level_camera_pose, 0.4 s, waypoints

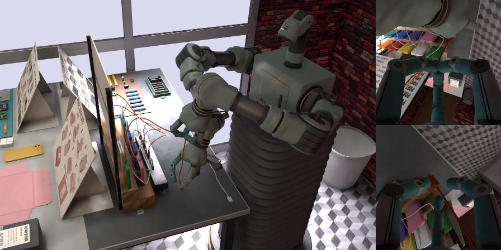R 4 932 948, -37 88 -28, -72 -47 -51, 30, tips 0 -23 147, 20 12 146, -20 12 147. L 9 727 942, -30 90 32, 64 44 -63, 0, tips 0 7 134, 7 -4 134, -7 -4 134. Base. Camera 1116, 2 59 81, 100 -3 0
R501733487463588472428453449030t500500500i500500500m500500500 L502682486470590532564544437000t500500500i500500500m500500500 B500500500

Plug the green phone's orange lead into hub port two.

R500733487463588472428453449031i500500501 Lt500493495i492505494m509504494
